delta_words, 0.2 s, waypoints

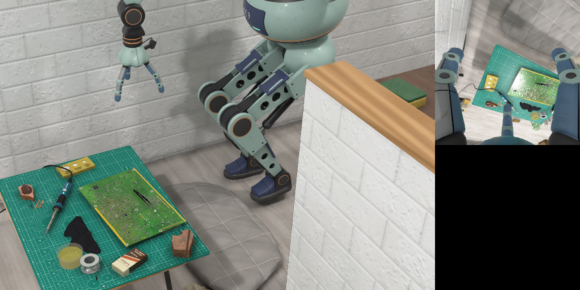R -245 1022 1868, 0 100 0, 41 0 -91, 142, tips 0 -82 147, 71 41 147, -71 41 147. Base. Camera 1526, 1 55 83, 100 -1 0

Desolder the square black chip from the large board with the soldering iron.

R right 0 B508501502
